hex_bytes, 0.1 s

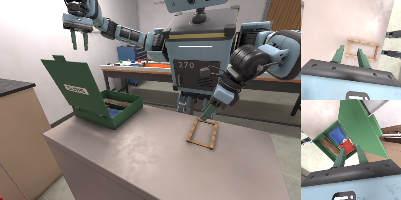R -313 40 654, -3 96 -27, -78 -19 -60, 34. L 185 269 420, -37 91 21, 49 0 87, 41. Base. Camera 420, -2 44 90, 100 5 0

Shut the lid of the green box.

82A8497B27DC840742B7F800800800800800800A09800800800
